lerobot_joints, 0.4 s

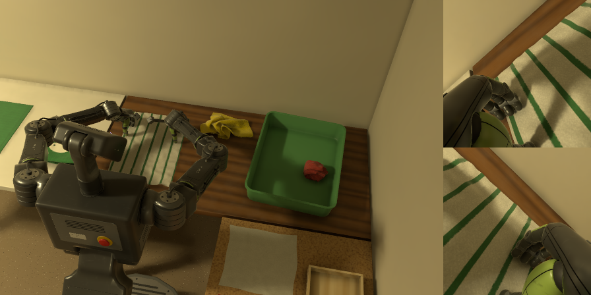R joints 77 18 -89 66 51 -55 52, 655 -70 796, 1 0 -100, 99 13 1, 47, tips 15 16 124, 21 77 126, 4 77 126, -13 78 122, -28 79 109. L joints 76 27 -88 70 51 -56 52, 653 147 795, -1 0 -100, -100 3 1, 45, tips 15 -16 125, 21 -76 125, 4 -77 125, -13 -78 122, -27 -79 109. Torso joints 349. Base. Camera -742 -498 2248, 68 11 -72, 18 -98 2
{"right_j1.pos": 76.7, "right_j2.pos": 18.4, "right_j3.pos": -89.2, "right_j4.pos": 65.6, "right_j5.pos": 50.9, "right_j6.pos": -54.9, "right_j7.pos": 51.8, "right_grip.pos": 48, "right_thumb_x.pos": 14.7, "right_thumb_y.pos": 16.0, "right_thumb_z.pos": 124.3, "right_index_x.pos": 21.4, "right_index_y.pos": 77.5, "right_index_z.pos": 125.7, "right_middle_x.pos": 3.8, "right_middle_y.pos": 77.4, "right_middle_z.pos": 125.6, "right_ring_x.pos": -12.6, "right_ring_y.pos": 77.9, "right_ring_z.pos": 121.8, "right_little_x.pos": -27.9, "right_little_y.pos": 79.4, "right_little_z.pos": 109.4, "left_j1.pos": 76.4, "left_j2.pos": 27.4, "left_j3.pos": -88.4, "left_j4.pos": 70.1, "left_j5.pos": 51.3, "left_j6.pos": -55.9, "left_j7.pos": 52.3, "left_grip.pos": 47, "left_thumb_x.pos": 15.0, "left_thumb_y.pos": -16.3, "left_thumb_z.pos": 124.6, "left_index_x.pos": 21.4, "left_index_y.pos": -76.5, "left_index_z.pos": 125.1, "left_middle_x.pos": 4.1, "left_middle_y.pos": -77.1, "left_middle_z.pos": 124.8, "left_ring_x.pos": -12.6, "left_ring_y.pos": -77.8, "left_ring_z.pos": 121.7, "left_little_x.pos": -27.5, "left_little_y.pos": -79.4, "left_little_z.pos": 109.1, "t1.pos": 349.3, "forward.pos": 0.0, "left.pos": 0.0, "turn_left.pos": 0.0}

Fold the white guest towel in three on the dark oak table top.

{"right_j1.pos": 76.2, "right_j2.pos": 17.9, "right_j3.pos": -89.2, "right_j4.pos": 64.4, "right_j5.pos": 50.7, "right_j6.pos": -54.2, "right_j7.pos": 51.5, "right_grip.pos": 48, "right_thumb_x.pos": 14.8, "right_thumb_y.pos": 15.9, "right_thumb_z.pos": 124.3, "right_index_x.pos": 21.4, "right_index_y.pos": 77.5, "right_index_z.pos": 125.7, "right_middle_x.pos": 3.8, "right_middle_y.pos": 77.5, "right_middle_z.pos": 125.5, "right_ring_x.pos": -12.5, "right_ring_y.pos": 78.0, "right_ring_z.pos": 121.8, "right_little_x.pos": -27.8, "right_little_y.pos": 79.0, "right_little_z.pos": 109.2, "left_j1.pos": 75.7, "left_j2.pos": 26.9, "left_j3.pos": -88.5, "left_j4.pos": 68.8, "left_j5.pos": 51.2, "left_j6.pos": -55.1, "left_j7.pos": 51.9, "left_grip.pos": 48, "left_thumb_x.pos": 15.2, "left_thumb_y.pos": -16.1, "left_thumb_z.pos": 124.6, "left_index_x.pos": 21.3, "left_index_y.pos": -77.6, "left_index_z.pos": 126.1, "left_middle_x.pos": 4.1, "left_middle_y.pos": -77.5, "left_middle_z.pos": 125.1, "left_ring_x.pos": -12.6, "left_ring_y.pos": -78.2, "left_ring_z.pos": 121.7, "left_little_x.pos": -27.4, "left_little_y.pos": -79.6, "left_little_z.pos": 109.1, "t1.pos": 349.1, "forward.pos": -0.1, "left.pos": 0.0, "turn_left.pos": 0.0}
